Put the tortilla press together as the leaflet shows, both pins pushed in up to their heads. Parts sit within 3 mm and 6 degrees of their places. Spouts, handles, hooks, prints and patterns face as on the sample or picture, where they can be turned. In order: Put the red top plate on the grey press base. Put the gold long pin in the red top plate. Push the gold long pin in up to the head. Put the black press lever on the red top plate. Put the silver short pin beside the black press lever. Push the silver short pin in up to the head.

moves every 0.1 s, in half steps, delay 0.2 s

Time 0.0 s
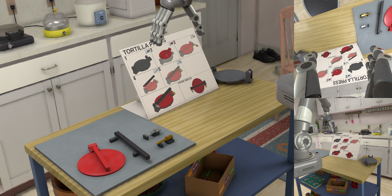C523 R521598618500600500407500463152t500408676i530590678m500590678r470590678e613512587

hold
B501500506
B502500521
R500500498 B504500539
B505500551
B506500554
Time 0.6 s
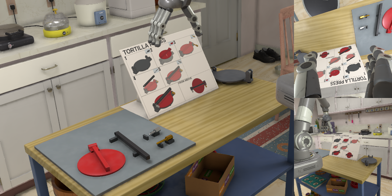C523 R518598613500600500408500460152t500408676i530590678m500590678r470590678e612512587

R500500500 B505500546
B503500530
hold
R503498504
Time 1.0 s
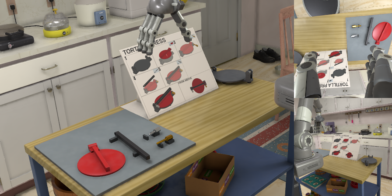C523 R508598594500600500415500447152t500408676i530590678m500590678r470590678e605512583

hold
hold
hold
hold
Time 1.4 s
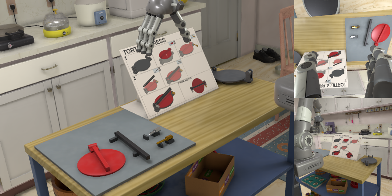C523 R508598594500600500416500446152t500408676i530590678m500590678r470590678e605512582

Ri500504499r500504499
Ri500514494r500514494
Ri500522488r500522488
Ri500520488r500520488
Ri500516489r500516489
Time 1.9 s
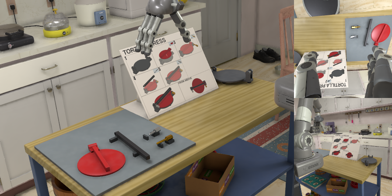C523 R508598594500600500416500446152t500408676i530599675m500590678r470599675e605512582

Ri500514489r500514489
Ri500510491r500510491
hold
Rt500502500m500499500
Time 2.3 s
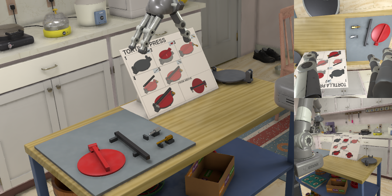C523 R508598594500600500416500446152t500407676i530620661m500590678r470620661e605512582

R493506497t500510500i500502499m500490500r500502499
R485514492t500512500m500488500
R469526485502500502500t500511499m500489499
R456538479505502505500t500509499m500490499
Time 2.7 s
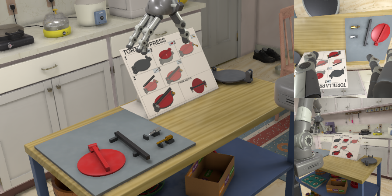C523 R507599593500600500416500446147t500413677i530626656m500584679r470626656e604513582

R444550471509504507500t500507500m500489500
R435560464512504510500t500507500m500488500
R429566461514504512500t500507500m500488500
R429564461514504512500t500507500m500488500
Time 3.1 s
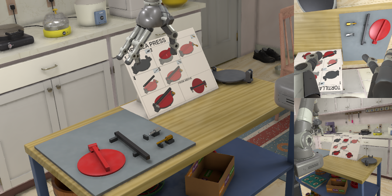C523 R496608588497600505415500448122t500424676i530625657m500570678r470625657e596517583

R429564461514504512500t500507500m500488500
R427566462514504512500t500508500m500488500
R427566462514506512500t500509500m500488500
R427564462516504511500t500509500m500488500
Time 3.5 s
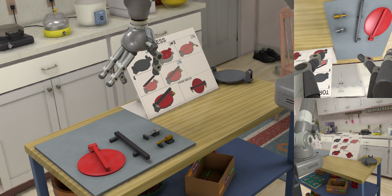C523 R480623580490598515413499451100t500432676i530625657m500555678r470625657e583524580

R427564462516504513500t500510499m500488500
R429566461514504514500t500510500m500488500
R429566463514504512500t500510500m500489500
R427566464516504511500t500510500m500495500
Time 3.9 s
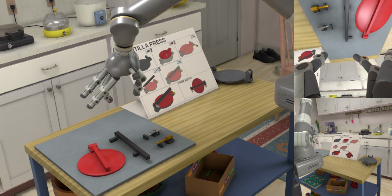C523 R464637572484595527411497454075t500442676i530625657m500541678r470625657e568536572

R427566462516504511500t500511500m500496500
R429566463516504510500t500512500
R436562468512502508500t500512500
R447556472t500504500m500498500
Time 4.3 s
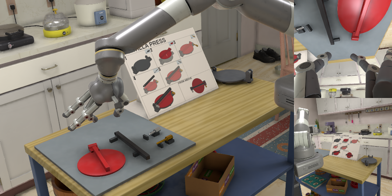C523 R448652564479590538410496457056t500454676i530625657m500533678r470625657e555553560

R462544482503500504500t500506498i500498502m500488497r500498502
R478534491t500505500i500499500m500499500r500499500
R491520497t500507499i500499501m500494499r500499501
Rt500503500i500501499m500506501r500501499
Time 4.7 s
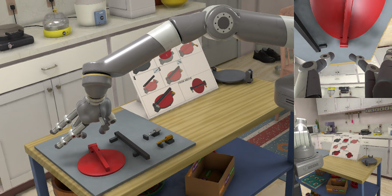C523 R438663559477588542409496458040t500462675i530624657m500526677r470624657e547574551

Ri500504496r500504496
R500498500i500503497m500505501r500503497
Ri500503497r500503497
R500508500
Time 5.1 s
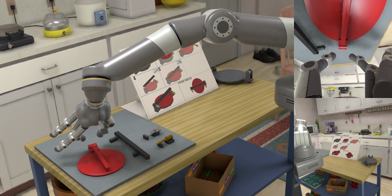C523 R437665559476588542409496458040t500466675i530623659m500530678r470623659e546577551

R500518500
R500530500
R500536500
R500534500
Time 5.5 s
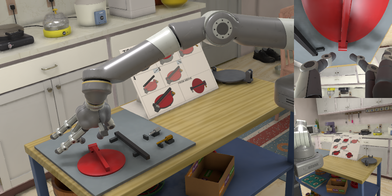C523 R437667559476588542409496458042t500466675i530622659m500531678r470622659e546578551

R500526500500500502500
R500516500
hold
Rt500500501
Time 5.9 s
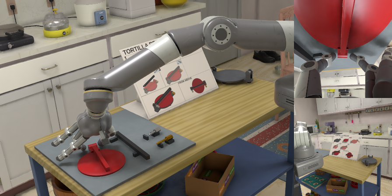C523 R437674559476587542409495458041t500466675i530622659m500531678r470622659e545582550

hold
Rt500501501i500503498m500498500r500503498
Rt500505500m500495500
R500506500
Rt500505500m500495500
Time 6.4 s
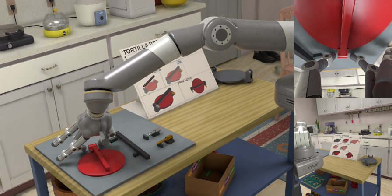C523 R437674559476587542409495458040t500466676i530623658m500530678r470623658e545582550

Rt500505500m500495500
Rt500505500m500495500
Rt500505500m500495500
Rt500505500m500495500
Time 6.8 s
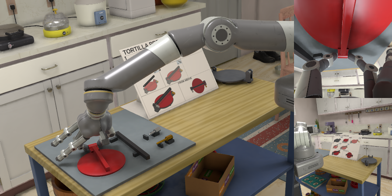C523 R437674559476587542409495458030t500470676i530625657m500524678r470625657e545582550

Rt500502499m500497499
Rt500511496i500496504m500484493r500496504
Rt500519493i500493506m500471487r500493506
R500506500t500524490i500493506m500466483r500493506
Rt500523491i500492506r500492506
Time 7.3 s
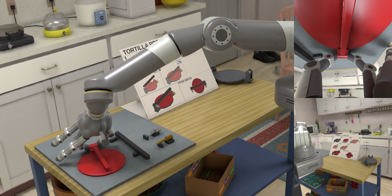C523 R437674559476587542409496458024t500473675i530623658m500521678r470623658e545582550

R500496498t500523491i500492506r500492506
R499482496i500492506r500492506
R503456491t500521493i500492505m500470486r500492505
R506428487t500523491i500492505m500467484r500492505
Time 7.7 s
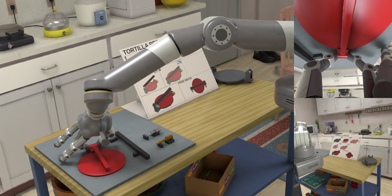C523 R437674559476588542409496458023t500474675i530613666m500520677r470613666e545582550

R510412476i500492505r500492505
R517410467i500492505r500492505
R519414456i500494503r500494503
R524420449e520454486
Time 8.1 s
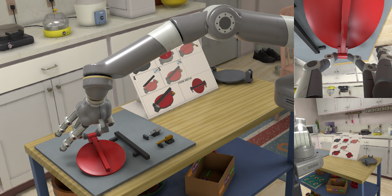C523 R439659555475587542410495458023t500474675i530604672m500520677r470604672e547573549

R528428440e519460483
R529436434i500497501r500497501e522466472
R532446426
R535456421i500496501r500496501
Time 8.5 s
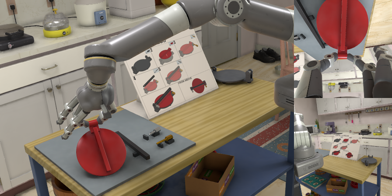C523 R444643543475587542409495458023t500474675i530599675m500520677r470599675e552562546

R534468425
R529476432
R524484447
R518490464
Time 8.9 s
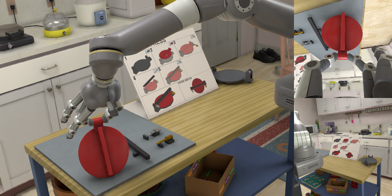C523 R451635526476587542409495458023t500474675i530594676m500520677r470594676e556557538

R511494480
hold
hold
hold
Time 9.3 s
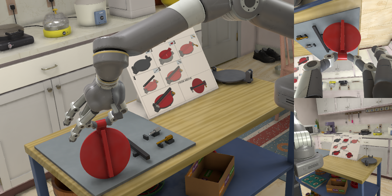C523 R454633519476587542409495458023t500474675i530594676m500520677r470594676e558556533

R502494500
R502490502
R507482507
R513470514498500500500
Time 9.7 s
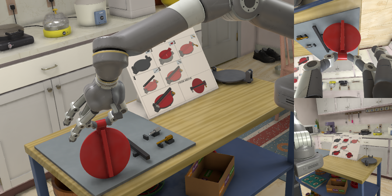C523 R454633519476587542409495458023t500474675i530594676m500520677r470594676e558556533

R521460527498498500500
R529456540498498500500
R541454550498498498500
R549456563496498499500
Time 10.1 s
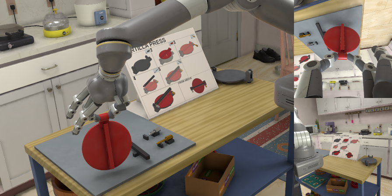C523 R457629524475588541410495457023t500474675i530594676m500520677r470594676e561550537

R559464575495498497500
R565474584495498497500
R567482586493498497500
R568486588493498497500
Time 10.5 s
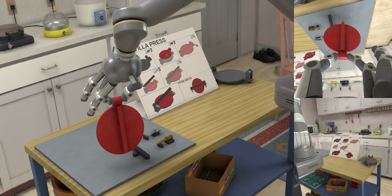C523 R468622539476589538411494456023t500474675i530594676m500520677r470594676e571534548

R568488590495498495500
R568490590495498495500
R568492588495496497500
R568490588495496497500
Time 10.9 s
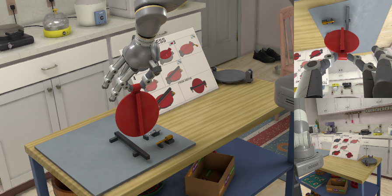C523 R482620558477591533412494454023t500474675i530594676m500520678r470594676e585521560

R568490588493498495500
R568490590493498495500
R568492590495498497500
R568490588495498497500
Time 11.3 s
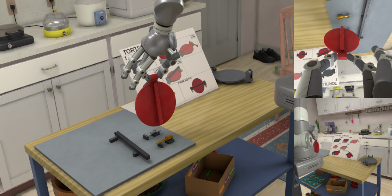C523 R497620578478593528413494452023t500474675i530594676m500520678r470594676e599513567

R567490586495498495500
R568490588495496495500
R568492590495496497500
R566492590495498497500
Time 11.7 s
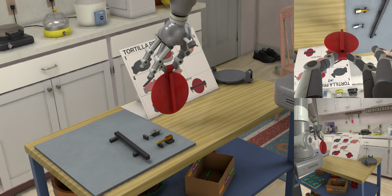C523 R512619598479595524414494449023t500474675i530594676m500520678r470594676e612508571

R566490588495498495500
R566490588495496495500
R568492588493496497500
R568492590495498497500
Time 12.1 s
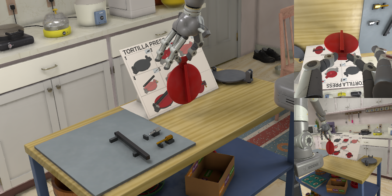C523 R526619618481596520415494447023t500474675i530594676m500520678r470594676e620506572

R568490590495498495500
R566490588495498495500
R566492588495498497500
R568492588495496497500
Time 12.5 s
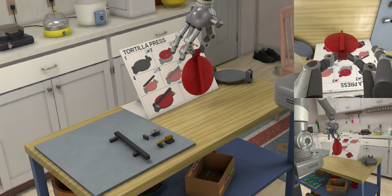C523 R541619637483598515416494446023t500474675i530594676m500520678r470594676e624506575

R566492588495496497500
R566492588497498496500
R566492588497498494500
R568490588495496495500
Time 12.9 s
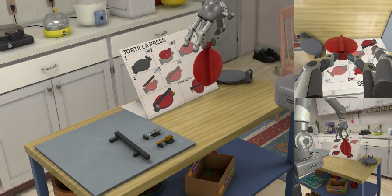C523 R555618657485598510418493444023t500474675i530594676m500520678r470594676e624507582

R566490590495496497500
R566492588497498496500
R565494586497498496500
R565494584
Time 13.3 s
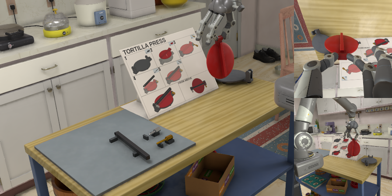C523 R570618677488599506419494441023t500474675i530594676m500520678r470594676e624510592

R560498579500500498500
R554502570500500498500
R545504559
R536504547
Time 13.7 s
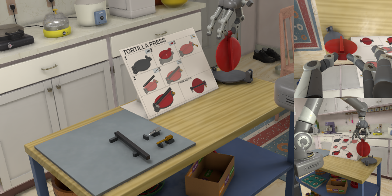C523 R583619695490599504420494441023t500474675i530594676m500520678r470594676e624515604

R526504532
R517504519
R508502509
R502498502
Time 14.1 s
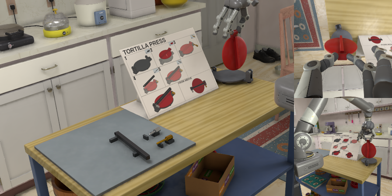C523 R591621705490599504420494441023t500474675i530594676m500520678r470594676e625519612

hold
hold
hold
hold
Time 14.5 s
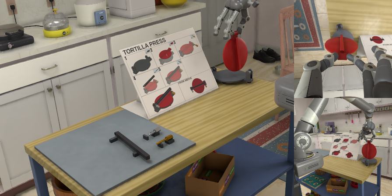C523 R591622706490599504420494441023t500474675i530594676m500520678r470594676e625520614

hold
R500490498
hold
hold
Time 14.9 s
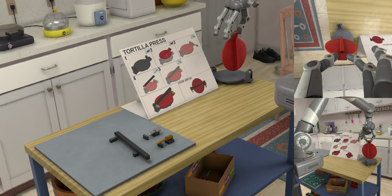C523 R591622706490599505420494441023t500474675i530594676m500520678r470594676e625520613

hold
R502504498
R502514498
R500518498
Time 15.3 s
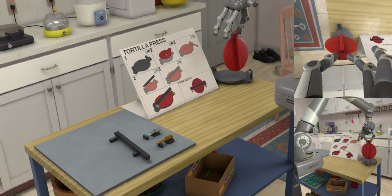C523 R591622706490599505420495441023t500474675i530594676m500520678r470594676e625520613

R500516498
R502514498500498500500
R502510500
R502504500
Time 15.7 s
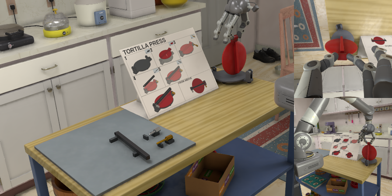C523 R591628705490599504420494441023t500474675i530594676m500520678r470594676e625521615

R502502500
hold
R500500498
hold
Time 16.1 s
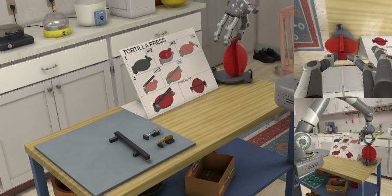C523 R591629706490599505420494440023t500474675i530594676m500520678r470594676e625521616

Rm500466483
hold
R502502500
hold
R500504500
R500506500
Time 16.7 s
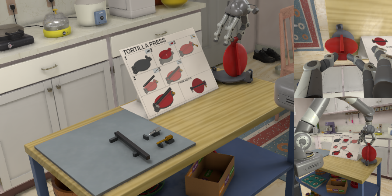C523 R591630706490599504420494440023t500474675i530594676m500521677r470594676e625521616

hold
R500506498
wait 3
R493508509
R485508521
R473512535
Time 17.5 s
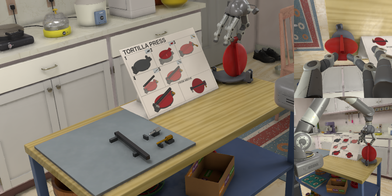C523 R591630706490599505420495440023t500474675i530594676m500521677r470594676e625521616

R463514547
R458522554
R457530556
R460538553
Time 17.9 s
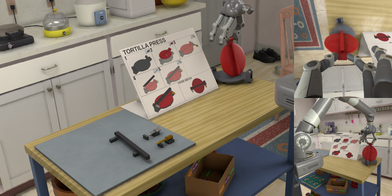C523 R586631713490599504420494440023t500474675i530594676m500521677r470594676e621527622

R460544551
R460550541502494502500
R459556531502488502500
R456556518502480502500
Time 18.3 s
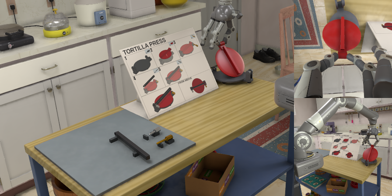C523 R577639725490599504420494440023t500474675i530594676m500521677r470594676e615540634

R456554505502476502500
R461550498502478502500
R469542495502482502500
R479536495500486500500
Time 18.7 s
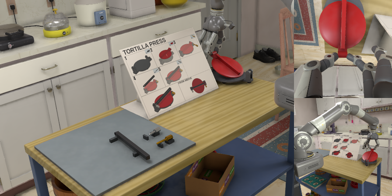C523 R567653729489599502429494430023t500474675i530594676m500521677r470594676e611552641

R486526498500492500500
R490520502
R494514501
hold
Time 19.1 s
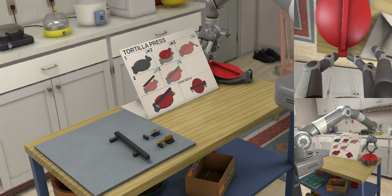C523 R562662728489599501437494423023t500474675i530594676m500521678r470594676e609558643

hold
hold
hold
hold
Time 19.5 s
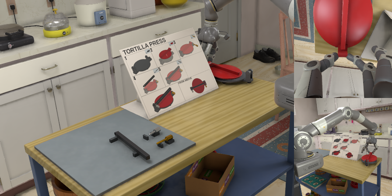C523 R561664729489599501437494423023t500474675i530594676m500521677r470594676e608560644

R500500498t500511497m500481493
Rt500501500m500499500
Rt500499500m500501500
R500500500500498500500t500498500m500502500
Rt500497499m500503499
Rt500494500i500509496m500508500r500509496
Rt500493500i500519490m500508500r500519490
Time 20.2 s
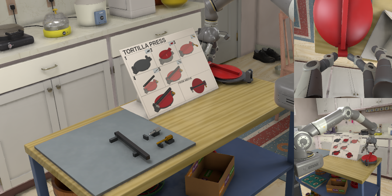C523 R561664728489599501437494422028t500472676i530594676m500523678r470594676e608560644

Rt500497500
Ri500516489m500502500r500516489
Rt500500501i500513490r500513490
R500494500500502500500i500511492r500511492
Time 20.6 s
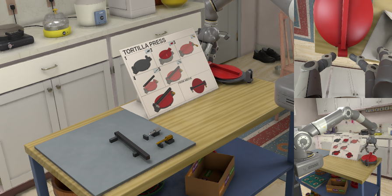C523 R561664728489599501437494422041t500466675i530609668m500531678r470609668e608560644

R500482500500504500500
R500472500500510500500i500503497r500503497
R502470502500520500500
R505474505500534500500i500501499r500501499
